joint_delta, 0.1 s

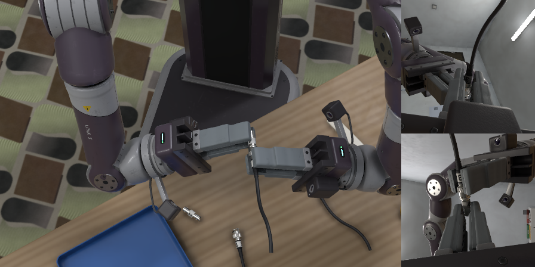R joints -20 97 -4 66 -79 -109 -68, 417 165 221, -27 89 37, -11 35 -93, 10. L joints 32 89 4 82 -99 -113 96, 453 192 222, 32 -87 37, -12 36 93, 13. Torso joints 802. Camera 844 258 1079, -43 -16 -89, -26 96 -5

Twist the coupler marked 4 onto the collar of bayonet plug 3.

R500502500498495496499491 L501500499499506500504487
